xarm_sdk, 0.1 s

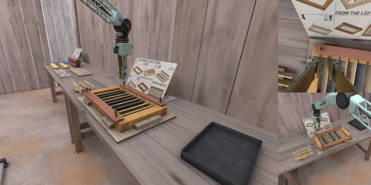R 1055 309 145, 5 12 -99, 0 -99 -12, 20. Camera 526 -575 388, 58 74 -34, 79 -61 3
arm.set_servo_cartesian([1055.0, 308.9, 145.4, -173.1, -3.0, -0.3])
arm.set_gripper_position(97)

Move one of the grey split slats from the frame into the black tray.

arm.set_servo_cartesian([1024.1, 282.8, 146.9, -163.4, -1.3, -0.1])
arm.set_gripper_position(71)
